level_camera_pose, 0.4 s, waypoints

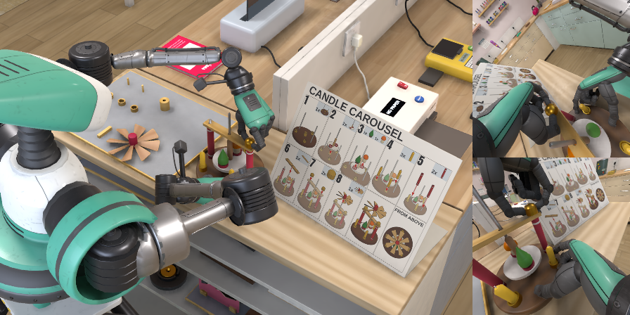R -35 1248 1262, 15 65 75, 98 -2 -18, 49, tips 23 4 125, 20 92 126, 6 44 72, -10 40 65, -21 39 59. L 29 1138 1284, 0 100 0, -55 0 83, 10, tips 17 -30 106, 18 -64 107, 7 -45 63, -10 -42 56, -22 -41 51. Base. Camera 1277, 0 68 74, 100 1 0
R491812565515565575598498482049t500500500i500500500m500500500r500500500l500500500 L507784571500600500445500583010t500500500i500500500m500500500r500500500l500500500 B500500500

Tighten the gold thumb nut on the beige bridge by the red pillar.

R491815565513567573598500482050t493499500i495499500m500500499 L507785571500600500479500598000t501490495i501509496
